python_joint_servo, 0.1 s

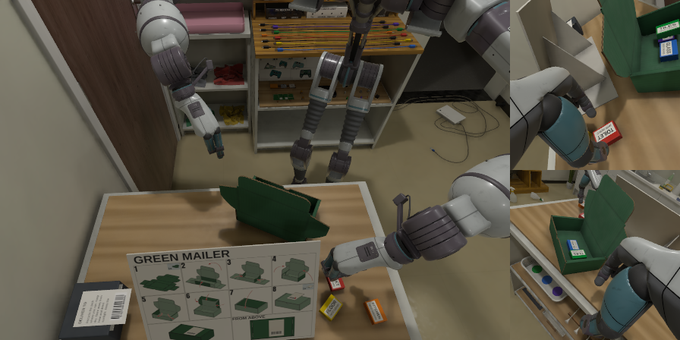R joints 83 75 -70 117 94 -51 -11, 591 -278 161, -11 9 -99, 65 76 0, 36, tips 21 19 153, 22 97 155, 9 55 93. L joints 96 49 -87 90 92 -46 -21, 777 181 87, -1 1 -100, -55 84 1, 29, tips 22 -24 153, 22 -92 155, 9 -54 93. Torso joints 480. Base. Camera 1091 73 818, -56 -24 -79, -40 91 1
right.servo_j([1.447, 1.304, -1.214, 2.045, 1.643, -0.885, -0.193])
right.gripper.move(0.036)
right.move_thumb(0.021, 0.019, 0.153)
right.move_index(0.022, 0.097, 0.155)
right.move_middle(0.009, 0.055, 0.093)
left.servo_j([1.680, 0.861, -1.518, 1.579, 1.597, -0.798, -0.367])
left.gripper.move(0.029)
left.move_thumb(0.022, -0.024, 0.153)
left.move_index(0.022, -0.092, 0.155)
left.move_middle(0.009, -0.054, 0.093)
torso.move(0.480)
base.move(0.000, 0.000, 0.000)

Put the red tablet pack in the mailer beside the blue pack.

right.servo_j([1.447, 1.303, -1.214, 2.043, 1.643, -0.885, -0.194])
right.move_index(0.022, 0.096, 0.155)
right.move_middle(0.009, 0.054, 0.092)
left.servo_j([1.663, 0.840, -1.518, 1.549, 1.589, -0.783, -0.370])
left.move_middle(0.009, -0.054, 0.092)
